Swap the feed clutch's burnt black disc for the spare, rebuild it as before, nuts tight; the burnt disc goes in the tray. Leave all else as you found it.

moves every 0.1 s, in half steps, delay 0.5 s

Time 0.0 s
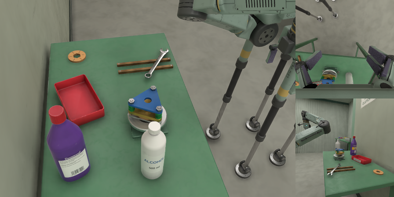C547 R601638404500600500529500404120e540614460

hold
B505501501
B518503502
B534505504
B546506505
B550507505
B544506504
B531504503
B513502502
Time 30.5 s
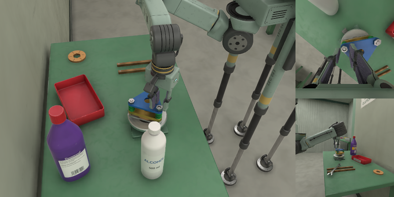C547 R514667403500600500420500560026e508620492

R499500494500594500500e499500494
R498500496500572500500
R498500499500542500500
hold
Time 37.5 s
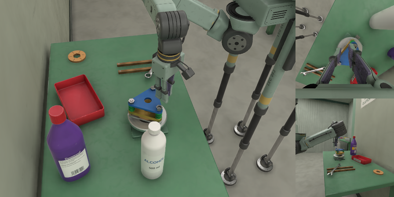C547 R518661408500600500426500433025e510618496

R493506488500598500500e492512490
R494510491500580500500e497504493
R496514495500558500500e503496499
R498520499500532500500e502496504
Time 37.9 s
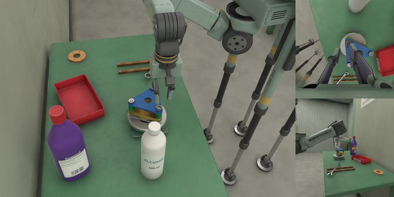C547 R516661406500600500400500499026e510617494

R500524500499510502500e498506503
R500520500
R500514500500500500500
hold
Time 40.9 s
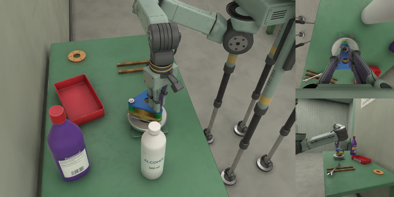C547 R513666403500600500426500433017e505627490

R500498500
R500492500
R503484502500504500500
R516478516500520500500
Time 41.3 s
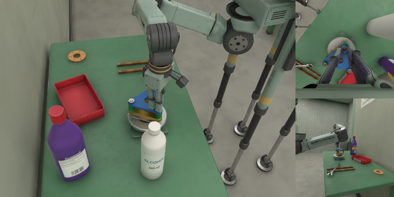C547 R512666403500600500449500414017e504629490

R532478531500540500500
R540490544500564500500
R541502553500584500500
R537512559501592498500
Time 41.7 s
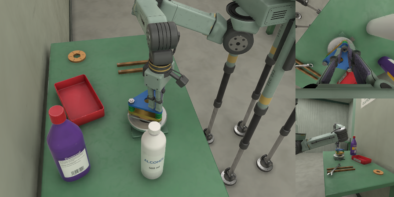C547 R512665403500600500449500414017e504629489

R530518562501594498500
R524524565501596498500e526492571
R516528565498596499500e525504570
R507532563498596499500e525512570
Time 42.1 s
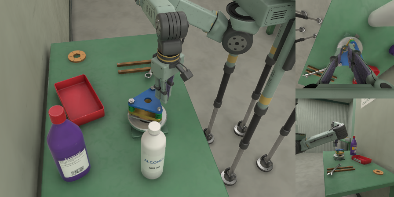C547 R519662410499600500422499437017e507624495

R500534563501596498500e524518567
R494540562501594498500e530512562
R489542558500594500500e530516562
R485542553500594500500e528520558
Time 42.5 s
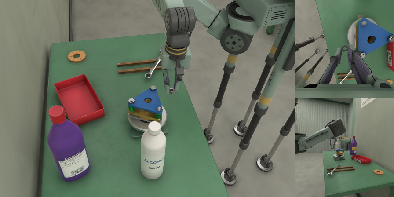C547 R525666423500600500400500500017e513618510

R482548551500596500500e533512551
R478552546501596498500e530510545
R478554539502592501500e518524537
R482560529502576501500e509528526
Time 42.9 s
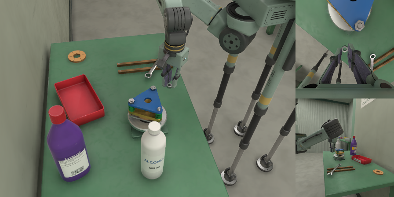C547 R525674436500600500423500563017e519622524

R486564520500556500500
R493552510500530500500
R498540503
R500526500
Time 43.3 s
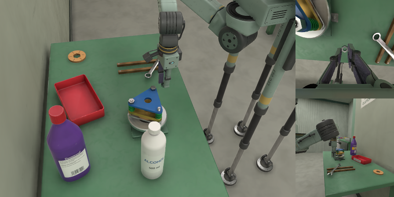C547 R521684446500600500481500598017e525625536

R500514500
R500510500
hold
hold
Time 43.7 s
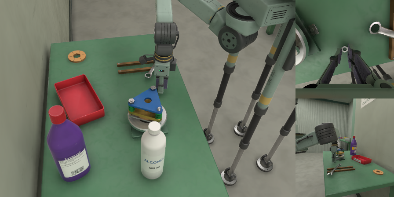C547 R519696450500600500515500599017e526629540

R500508500500500500510
hold
R500504500
R500496500
R500488500
R500474500
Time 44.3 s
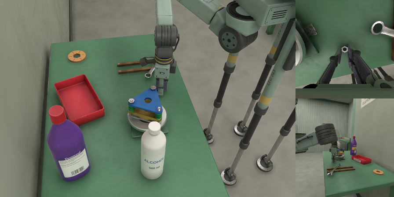C547 R519698450500600500515500599017e526630540

R499448497500508500500
R499426494501520498500
R496408485500534500500e500470483
R491400474500544500500e489474473
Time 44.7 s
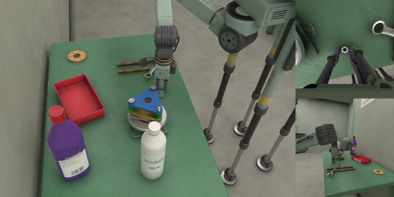C547 R519698450500600500515500599027e526630540

R487404459498548499500e476476454
R484412445501550498500e469470440
R478428429500550500500e458474423
R474448417500548500500e457478415
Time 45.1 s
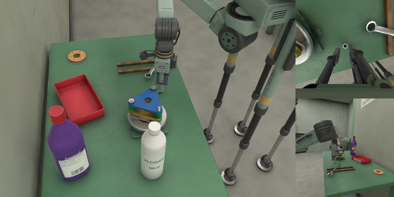C547 R518689449500600500521500598027e528625539

R475482420500540500500e464484422
R479514432500530500500e466504436
R487528462e472524464
R496530485e477532487
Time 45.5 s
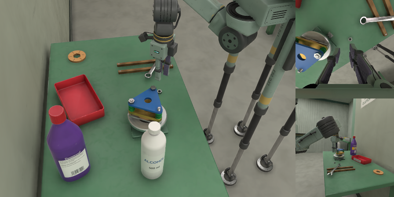C547 R516669442500600500552500585027e524620531

R500522500e488524499
R502514501
R500506500500502500500
hold
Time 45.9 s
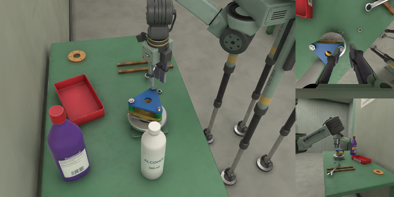C547 R511663426500600500575500567027e516617515

R500500500500500500500
hold
hold
hold
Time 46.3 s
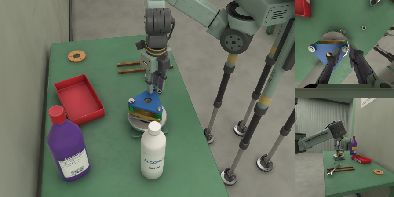C547 R511668424500600500576500565027e513622513

hold
hold
hold
R500500500500500500473
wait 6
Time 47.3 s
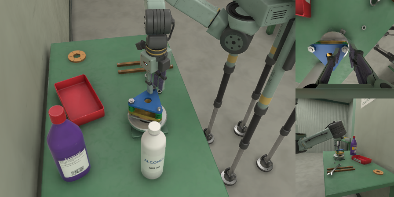C547 R511668424500600500576500565027e513622513

hold
R500500500500498500500
R500500500500494500500
R500500500500488500500
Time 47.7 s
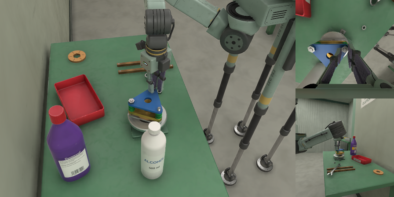C547 R511668424500600500576500565017e513622513

R500500500500482500500
R500500500500474500500
R500500500500468500500
R499500502500462500500
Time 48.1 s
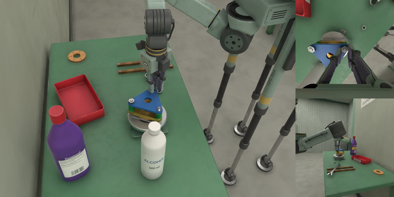C547 R511668424500600500576500565017e513622513

R501500503500456500500
R499500502500464500500
R500500500500480500500
hold
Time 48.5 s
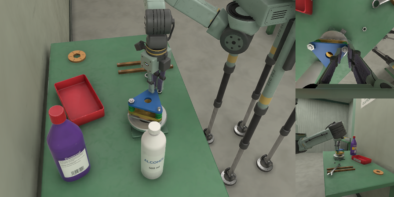C547 R511668424500600500569500572017e512623513

hold
R499500502500474500500
R501500503500446500500
R499500504500418500500e497510501
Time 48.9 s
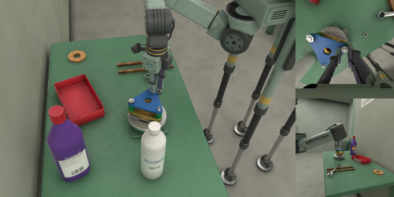C547 R511668424500600500549500587017e511626513

R499500504500402500500e499506504
R498500503499394502500e503500507
R498500503500394500500e505490506
R496500502500394500500e502498504
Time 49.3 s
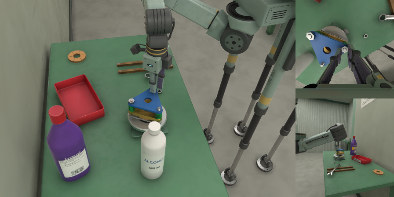C547 R511668424500600500541500591017e511627513

R495500504500392500500e501500506
R494500501500390500500e499504504
R494500501500390500500e501500506
R494500501498392499500e499506502
